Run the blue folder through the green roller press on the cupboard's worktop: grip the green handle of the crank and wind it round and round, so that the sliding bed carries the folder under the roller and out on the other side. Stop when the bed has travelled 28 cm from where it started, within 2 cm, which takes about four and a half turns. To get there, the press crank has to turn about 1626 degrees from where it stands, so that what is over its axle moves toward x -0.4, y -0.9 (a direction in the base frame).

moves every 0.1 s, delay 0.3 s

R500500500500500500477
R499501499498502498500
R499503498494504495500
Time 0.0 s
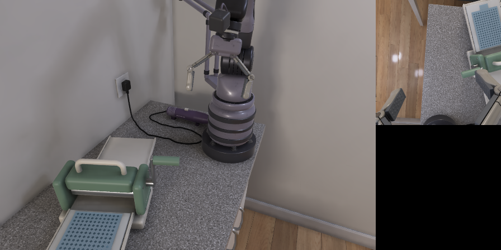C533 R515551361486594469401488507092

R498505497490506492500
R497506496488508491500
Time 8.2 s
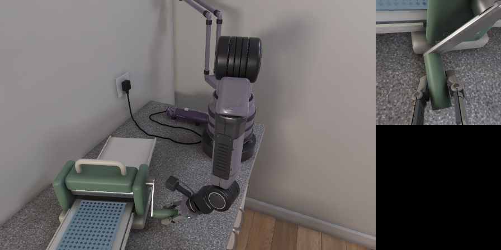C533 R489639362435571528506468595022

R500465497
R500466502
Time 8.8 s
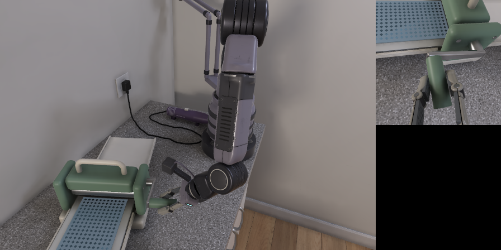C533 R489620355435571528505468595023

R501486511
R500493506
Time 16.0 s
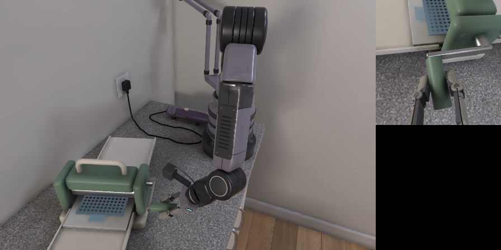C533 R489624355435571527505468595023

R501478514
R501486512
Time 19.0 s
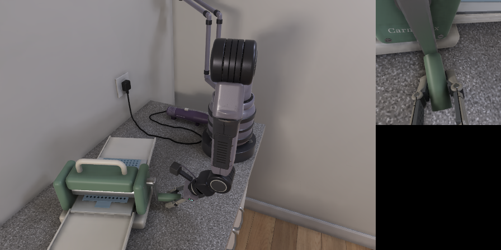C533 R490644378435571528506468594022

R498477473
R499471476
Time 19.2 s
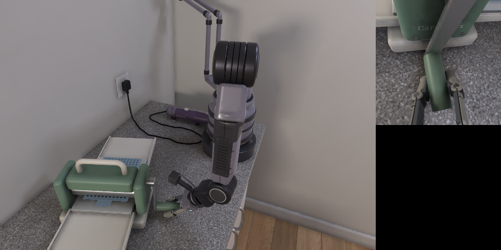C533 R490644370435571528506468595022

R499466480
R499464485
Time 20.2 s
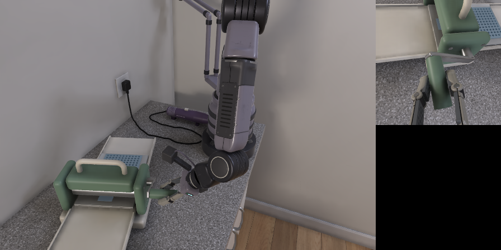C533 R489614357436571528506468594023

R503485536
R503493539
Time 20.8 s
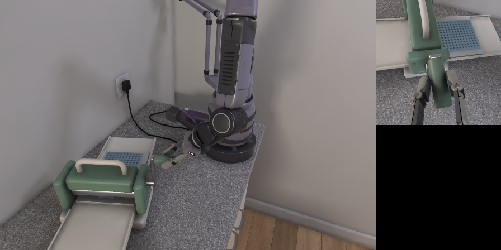C533 R490601376435571527505469595023

R501530524
R501534520
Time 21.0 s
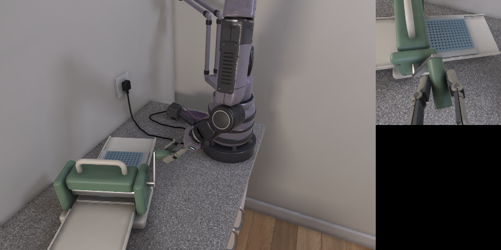C533 R491604383435571527505468595023

R501536514
R500537508
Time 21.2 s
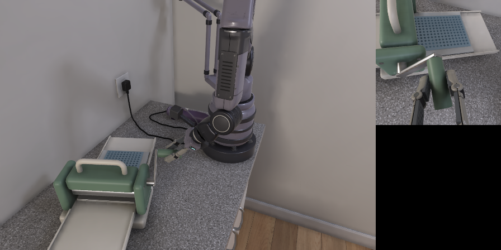C533 R491609389435570528506468595023

R500536502
R500535498
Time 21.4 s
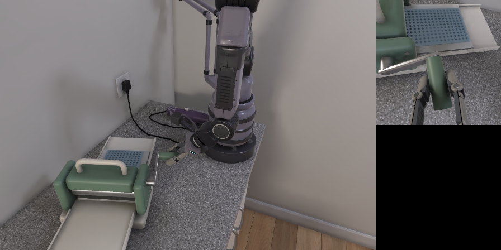C533 R491616393435570528506468595023

R499533493
R499531489
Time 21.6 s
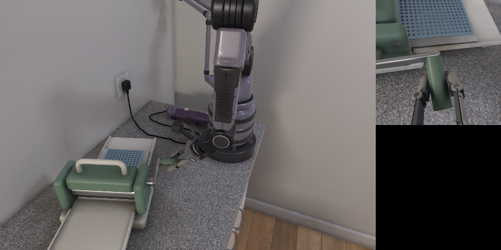C533 R491624394435571528506468595023

R499528483
R498525477
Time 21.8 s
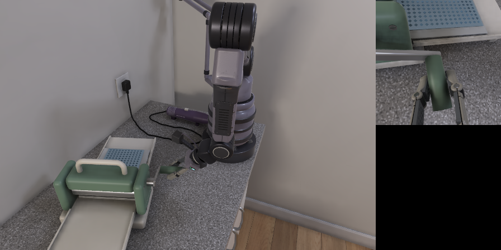C533 R491630394435571528506468595022

R498518468
R497510463
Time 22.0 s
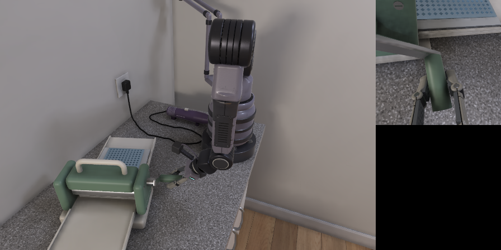C533 R491638390435571528506468595022

R498503467
R499500478
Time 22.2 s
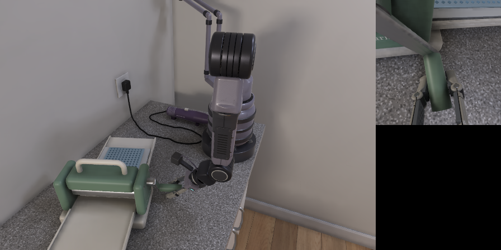C533 R491643385435571528506468594022

R500499489
R500499496
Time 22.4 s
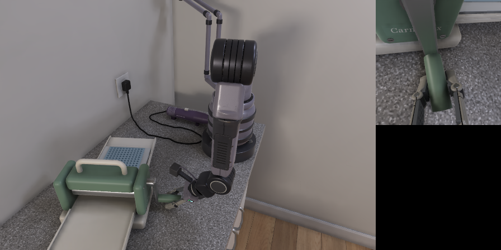C533 R490644377435571528506468595022

hold
R500500500500500500515
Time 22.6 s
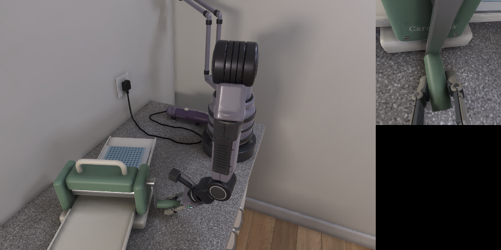C533 R490644374435571528506468595022

hold
hold
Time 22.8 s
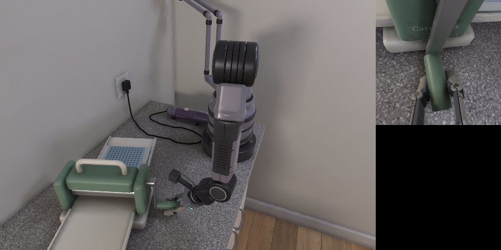C533 R490644373435571528506468595022

hold
hold
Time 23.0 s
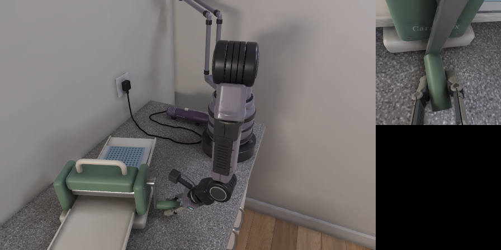C533 R490644373435571528506468595023

hold
R500500500500500500540
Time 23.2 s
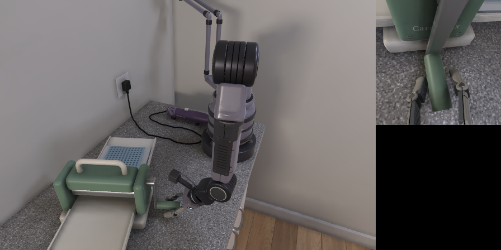C533 R490644373435571528506468595037

R502493498500500500540
R506483494500500500540
R510472489500500500540
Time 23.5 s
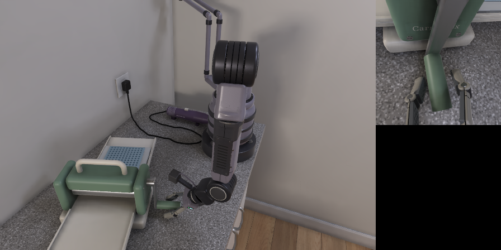C533 R490644373435571528506468595037

R513463486500500500540
R514457484500500500535
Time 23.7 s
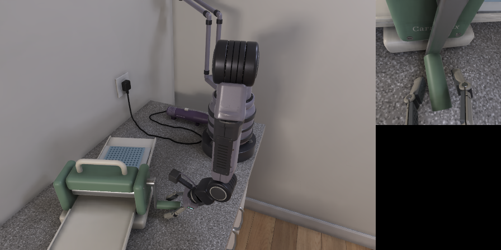C533 R490643373435571528506468595042

R515456483
R512462485
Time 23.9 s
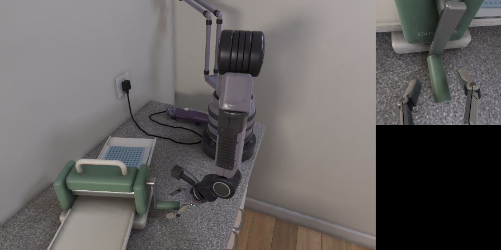C533 R492638371435571528506468595057

R510471489
R506483494
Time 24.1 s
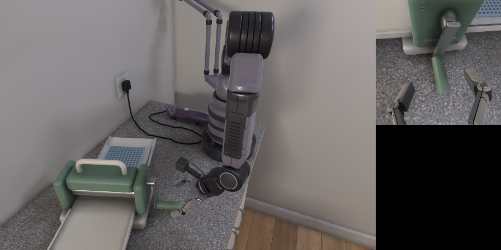C533 R495631368435571528506468595070

R502493497
hold
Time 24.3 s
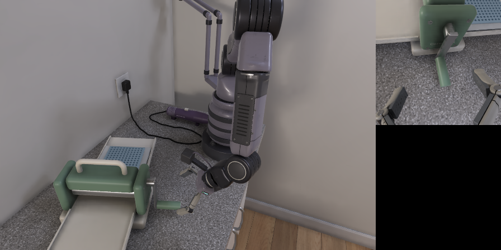C533 R498622365435571528506468595087

hold
hold
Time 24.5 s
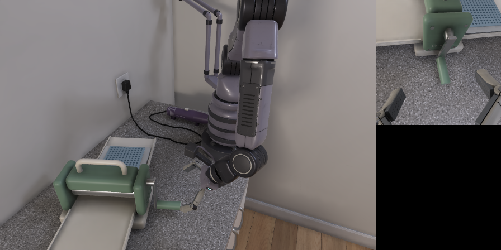C533 R500616363435571528506468595092

hold
hold
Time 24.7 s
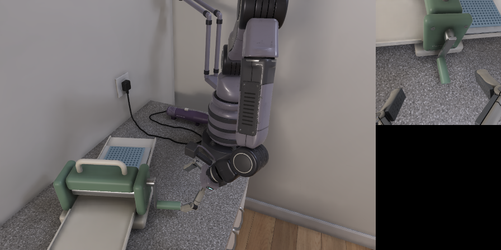C533 R500615363435571528506468595092

hold
hold
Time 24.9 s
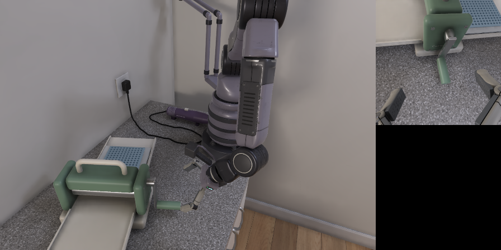C533 R500615363435571528506468595092

hold
hold
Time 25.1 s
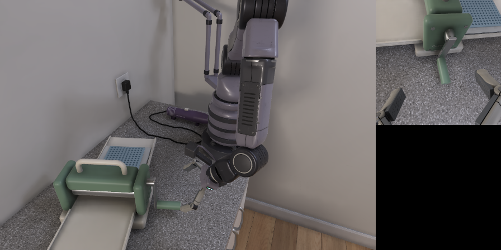C533 R500615363435571528506468595092

hold
hold
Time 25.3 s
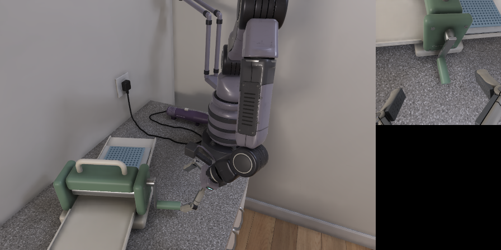C533 R500615363435571528506468595092

done
